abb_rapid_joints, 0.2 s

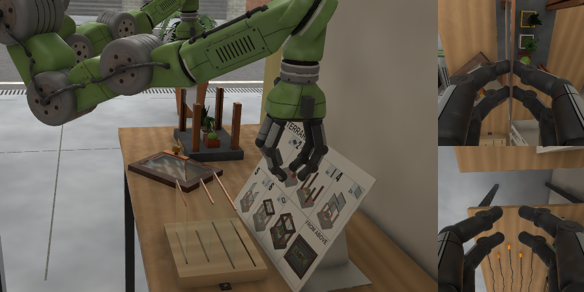R joints 35 30 75 13 106 163 72, 515 -495 351, 0 0 -100, 100 0 0, 17, tips 19 -17 147, 18 17 147, -18 17 147, -18 -17 146. L joints 33 26 70 21 122 149 -91, 542 488 317, 8 1 -100, 100 3 8, 0, tips 18 6 145, 18 -6 146, -18 -6 146, -18 6 146. Torso joints 773. Base. Camera 202 -1192 672, 25 90 -36, 97 -24 6
T_ROB_R: MoveAbsJ [34.5,29.8,75.1,13.4,106.2,163.4,71.9], vmax, fine, tool0;
T_ROB_R: g_MoveTo 17.3;
T_ROB_R: Set_thumb [18.5,-16.6,146.9];
T_ROB_R: Set_index [18.4,16.7,146.5];
T_ROB_R: Set_middle [-18.4,16.9,146.6];
T_ROB_R: Set_ring [-18.4,-16.8,146.4];
T_ROB_L: MoveAbsJ [33.3,25.9,70.1,21.4,121.5,148.8,-91.4], vmax, fine, tool0;
T_ROB_L: g_MoveTo 0.0;
T_ROB_L: Set_thumb [18.4,5.8,145.5];
T_ROB_L: Set_index [18.4,-6.1,145.8];
T_ROB_L: Set_middle [-18.4,-5.9,145.9];
T_ROB_L: Set_ring [-18.4,6.0,146.2];
Set_torso [773.2];
Set_base [0.0,0.0,0.0];

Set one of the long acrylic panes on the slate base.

T_ROB_R: g_MoveTo 17.8;
T_ROB_R: Set_thumb [18.5,-16.9,147.0];
T_ROB_R: Set_index [18.4,17.0,146.6];
T_ROB_R: Set_middle [-18.4,17.2,146.7];
T_ROB_R: Set_ring [-18.4,-17.1,146.5];
T_ROB_L: MoveAbsJ [33.3,22.3,65.4,27.6,125.4,144.0,-87.6], vmax, fine, tool0;
T_ROB_L: Set_thumb [18.4,-23.2,124.9];
T_ROB_L: Set_index [18.4,34.3,114.1];
T_ROB_L: Set_middle [-18.4,34.3,113.5];
T_ROB_L: Set_ring [-18.4,-35.7,112.5];
Set_base [0.1,0.0,0.0];
